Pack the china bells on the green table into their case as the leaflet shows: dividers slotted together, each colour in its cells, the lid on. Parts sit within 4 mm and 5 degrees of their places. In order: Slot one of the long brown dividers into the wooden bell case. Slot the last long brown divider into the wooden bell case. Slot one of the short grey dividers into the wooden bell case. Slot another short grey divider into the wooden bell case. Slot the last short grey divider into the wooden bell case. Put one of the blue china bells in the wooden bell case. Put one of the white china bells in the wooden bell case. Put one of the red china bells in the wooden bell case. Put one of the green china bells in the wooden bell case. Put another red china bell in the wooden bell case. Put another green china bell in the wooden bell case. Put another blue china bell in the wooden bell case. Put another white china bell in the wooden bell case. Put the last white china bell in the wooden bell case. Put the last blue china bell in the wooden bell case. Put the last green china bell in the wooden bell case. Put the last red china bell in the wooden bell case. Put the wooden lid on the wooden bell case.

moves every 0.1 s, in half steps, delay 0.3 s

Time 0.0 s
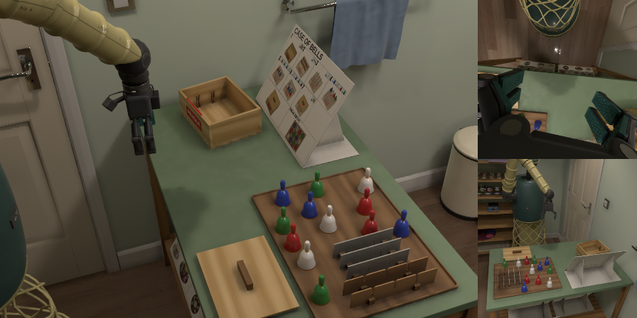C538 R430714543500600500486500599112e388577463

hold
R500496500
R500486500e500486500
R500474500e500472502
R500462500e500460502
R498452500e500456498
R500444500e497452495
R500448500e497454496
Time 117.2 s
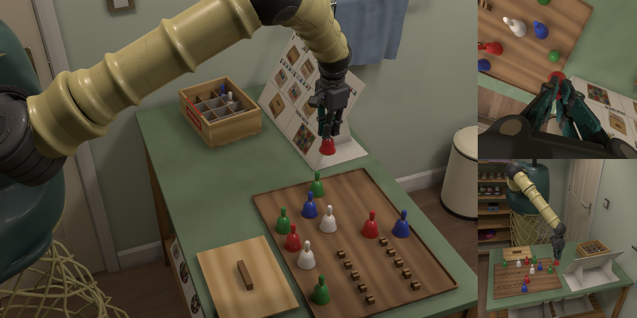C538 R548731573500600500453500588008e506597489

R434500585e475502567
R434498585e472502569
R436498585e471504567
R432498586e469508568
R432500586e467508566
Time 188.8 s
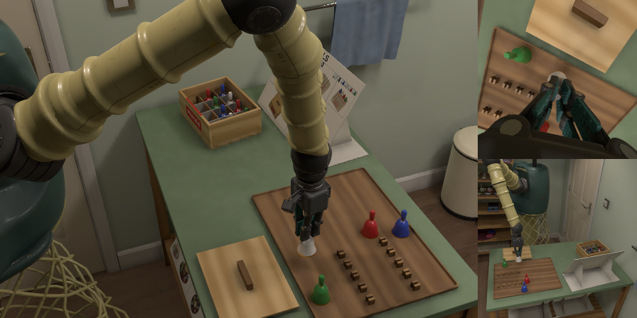C538 R528746494500600500453500588009e499580450

R452484602e489484584
R452494602e492490590
R452498602e492496590
R450498604e488498588
R450500604e486502587
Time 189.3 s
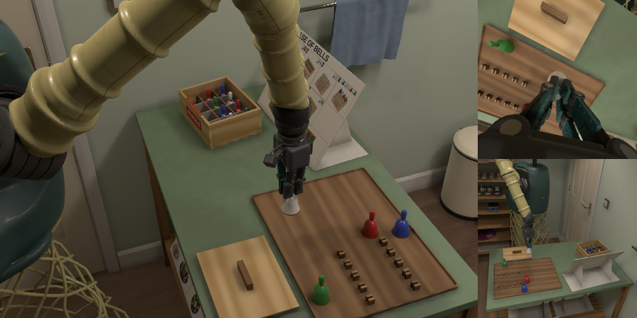C538 R518731516500600500453500588008e491570462

R450500602e485504585
R450498602e482504581
R452500602e480508580
R452500604e480510578
R450500602e479512574
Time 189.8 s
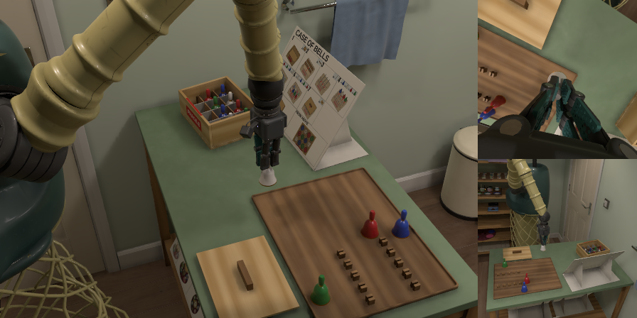C538 R505731543500600499453501588008e488569487

R452498602e476512572
R452498602e476514570
R452498602e476516568
R452500600e475520567
R452500602e473520567
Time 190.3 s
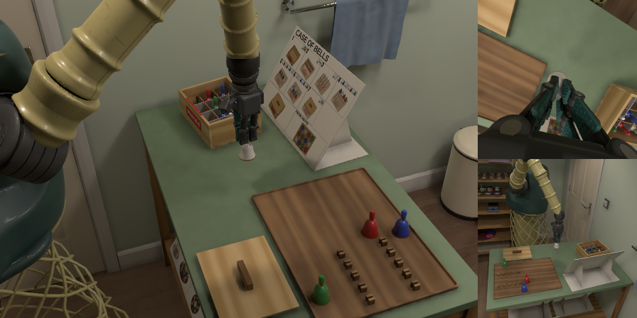C538 R492731571500600499453501588008e481572509

R452498602e473522565
R452498602e470524563
R452500602e470528563
R452500602e468530562
R452500602e468530560
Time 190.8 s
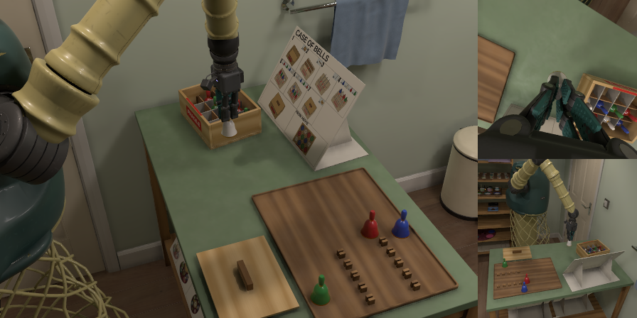C538 R478731601500600499453501588008e472578532

R450500600e468534560
R452498600
R452500602
R452500602
R452504600e467548556
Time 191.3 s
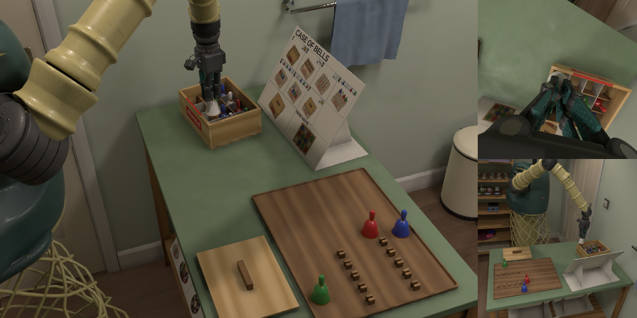C538 R465731629500600499453501588008e463587549

R453508598
R461512586
R468512570
R478508543
R490504522
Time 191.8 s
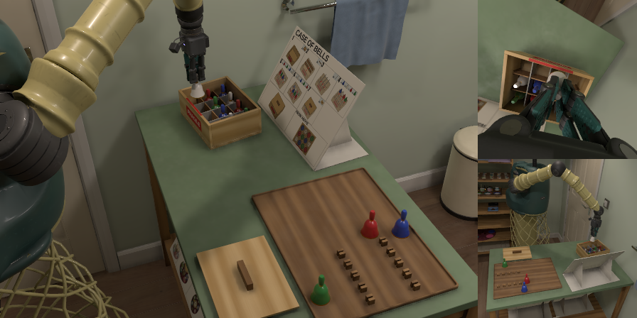C538 R453732654500600499453501588008e455598562

R497502507
hold
hold
hold
hold
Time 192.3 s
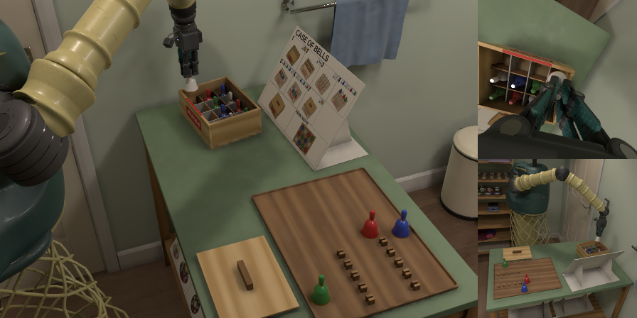C538 R448734665500600499453501588008e449605568

hold
hold
R503514504
R505532505
R503552504e507540513
R500562502e511546512
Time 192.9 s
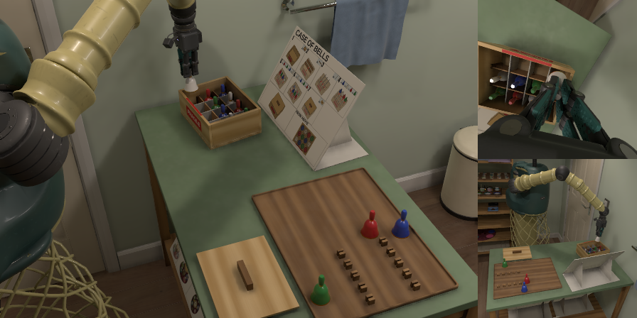C538 R448734665500600500453500588008e449605568

R500564500e520554508
R500562500e522554506
R500558498
R500550500
R498534500
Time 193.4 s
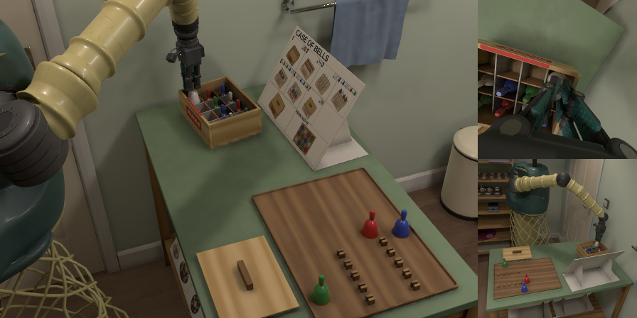C538 R449749666500600499453501588008e452616571

R498520498
hold
hold
R500502500500502500500
hold
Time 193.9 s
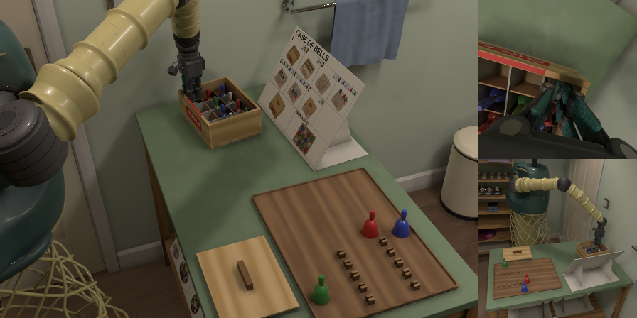C538 R449759666500600500453500588008e453625573

hold
R500502500500500500512
hold
hold
hold
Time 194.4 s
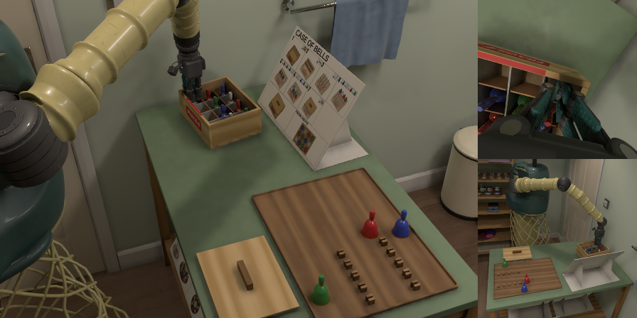C538 R449759666500600500454500589008e453625573

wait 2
R498478500
R500454500
R500430500
R505422495e510448478
R527434474e528448466
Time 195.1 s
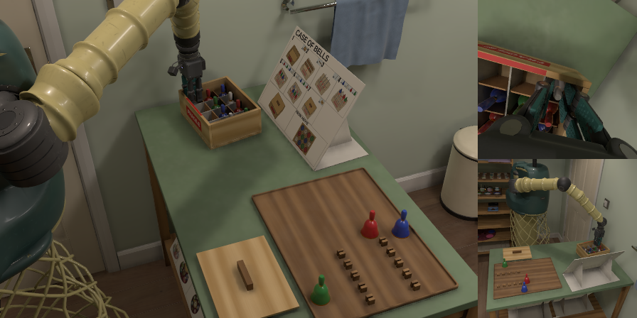C538 R449758665500600500454500589020e453624573

R551456450
R567476431
R574488423498500502503
R577494420e559472443
R579500420500500500503e561478440
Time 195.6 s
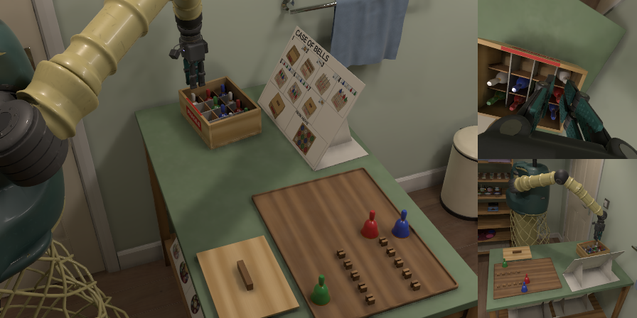C538 R454741660501600500454500589020e457609566

R579500420e555480441
R579500420e551482442
R577500420e549484443
R578502422e547486441
R579502420e546490439
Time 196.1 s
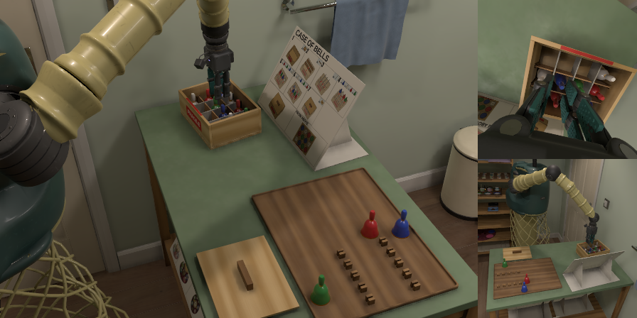C538 R475740639500600501454499589025e472601550

R579502420498500500503e546492437
R579500420e544492436
R577500420498500498503e542494436
R577500420
R579500420
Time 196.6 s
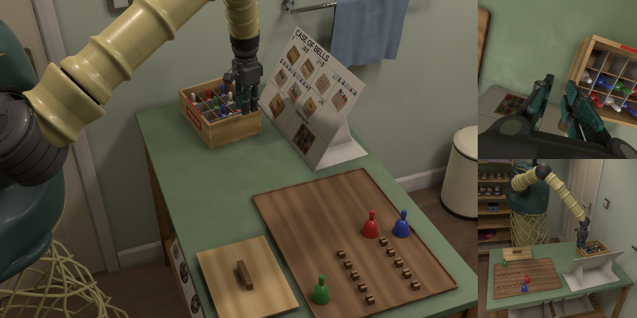C538 R498740615500600500453499588028e488597529

R577502420500500500500e539502431
R577502420e540506426
R577502420e534506429
R579500420500500500503e532508430
R577500420e530510430
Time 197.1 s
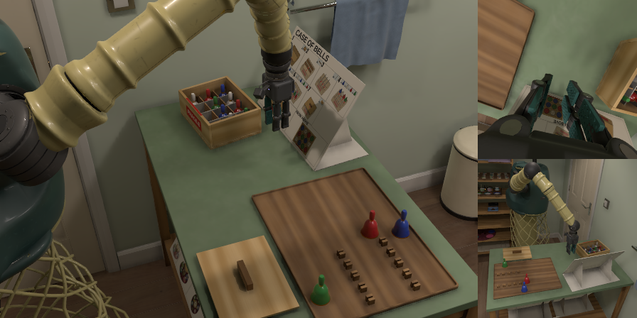C538 R518741596500600500454500589029e497596515

R577500420500500498503e528510431
R577502420e526514431
R577500420
R577500420
R577500420498500500503
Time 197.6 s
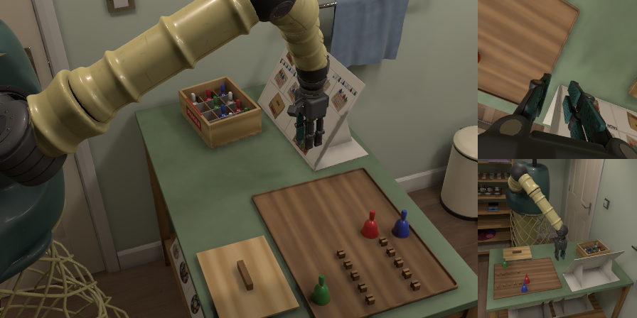C538 R541741572500600500453500588034e507600491

R577500420e521524434
R578500422e519526433
R579502420e514524440
R577502418e513526444
R575500421e511526447
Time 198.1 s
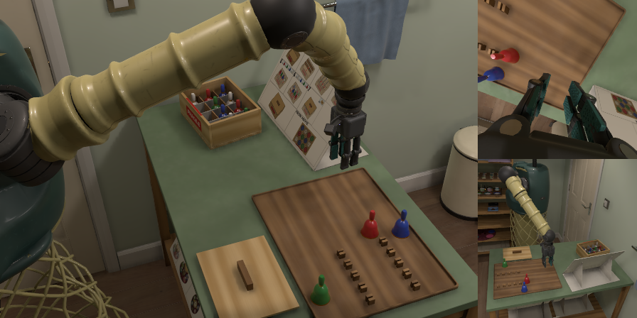C538 R560741552500600500453500588037e512604477

R574500423500500498503e510528451
R572500426
R566500433
R549498451
R528498470
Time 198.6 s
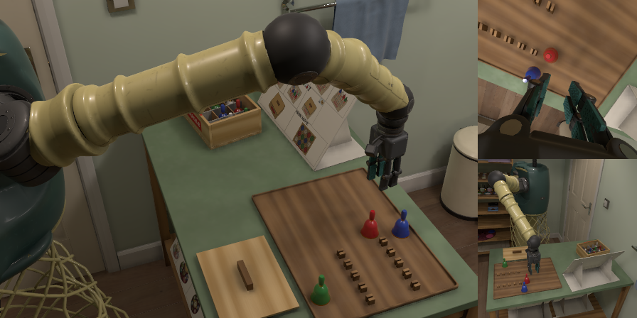C538 R581742531500600500453500588037e515612461

R514498487
hold
hold
R498498500
hold
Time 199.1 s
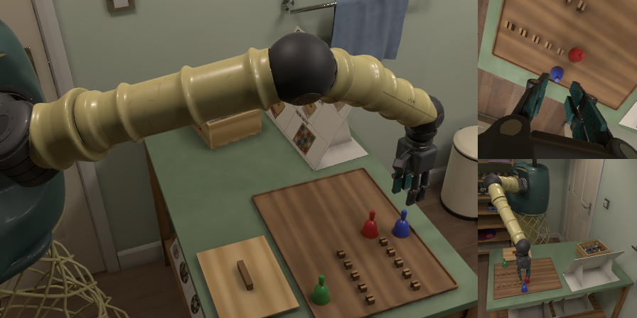C538 R593742519500600500453500588040e517616455

hold
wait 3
R498514500
R498532500
R498556500e511538506
R498568500e512544510
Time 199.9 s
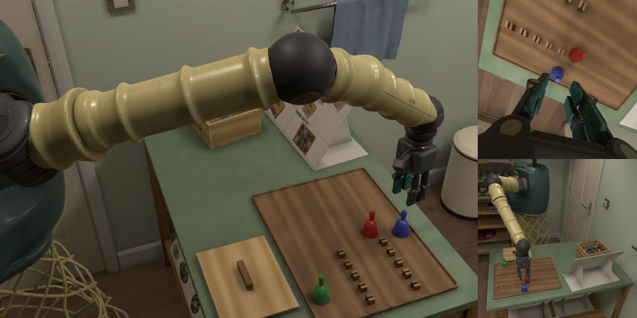C538 R593742519500600500453500588040e517616455

R498564498
R498546500
R498528500
R498514502
hold
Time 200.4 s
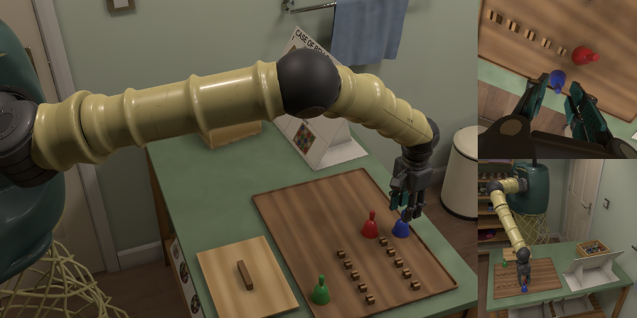C538 R593758518500600500453500588040e519625459

hold
R498498500500500500468
hold
hold
hold
